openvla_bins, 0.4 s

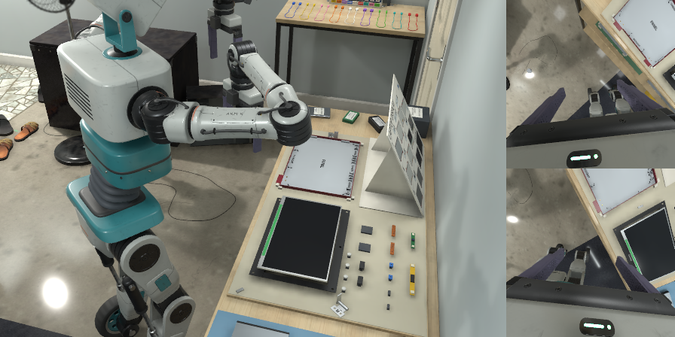R -30 -91 1472, -1 81 58, 60 47 -65, 128. L -94 -361 1701, -1 82 58, 60 47 -65, 128. Base. Camera 1003, 1 -82 -58

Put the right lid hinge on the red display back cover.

128 128 127 128 128 128 255 129 128 128 128 128 128 255 202 126 114
